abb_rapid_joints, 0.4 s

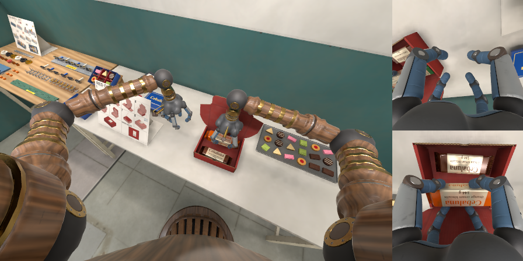R joints 45 66 -96 118 68 -96 46, 551 -115 985, -3 1 -100, 89 46 -3, 77, tips 0 -52 178, 50 -2 178, -2 44 177, -45 1 178. L joints 48 72 -94 108 76 -85 -28, 643 155 1005, 0 -14 -99, -3 99 -14, 70, tips 0 45 179, 45 0 179, 0 -44 179, -44 0 179. Torso joints 449. Base. Head 5 55. Camera 111 8 1682, 57 5 -82, 9 -100 0
T_ROB_R: MoveAbsJ [45.2,66.0,-95.7,118.3,67.8,-96.5,45.7], vmax, fine, tool0;
T_ROB_R: g_MoveTo 76.7;
T_ROB_R: Set_thumb [0.0,-52.3,178.3];
T_ROB_R: Set_index [50.4,-1.7,178.0];
T_ROB_R: Set_middle [-2.1,44.0,176.9];
T_ROB_R: Set_ring [-44.7,0.9,178.2];
T_ROB_L: MoveAbsJ [48.3,72.2,-93.8,107.9,75.6,-84.6,-28.5], vmax, fine, tool0;
T_ROB_L: g_MoveTo 69.7;
T_ROB_L: Set_thumb [0.0,45.0,179.1];
T_ROB_L: Set_index [45.0,0.2,178.8];
T_ROB_L: Set_middle [-0.4,-44.4,178.9];
T_ROB_L: Set_ring [-44.1,0.4,178.8];
Set_torso [448.6];
Set_base [0.0,0.0,0.0];
Set_head [4.9,55.0];

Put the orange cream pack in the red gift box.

T_ROB_R: MoveAbsJ [44.8,65.5,-96.2,117.7,66.3,-95.8,46.1], vmax, fine, tool0;
T_ROB_R: g_MoveTo 61.9;
T_ROB_R: Set_thumb [0.0,-44.7,176.3];
T_ROB_R: Set_index [39.4,5.1,174.5];
T_ROB_R: Set_middle [4.7,34.9,173.9];
T_ROB_R: Set_ring [-33.1,-6.1,174.3];
T_ROB_L: MoveAbsJ [48.4,72.2,-93.8,107.8,75.6,-84.6,-28.5], vmax, fine, tool0;
T_ROB_L: Set_index [45.1,0.2,179.0];
T_ROB_L: Set_middle [-0.4,-44.5,178.9];
T_ROB_L: Set_ring [-44.4,0.4,178.9];
Set_base [-0.1,0.0,0.0];
Set_head [4.9,55.1];
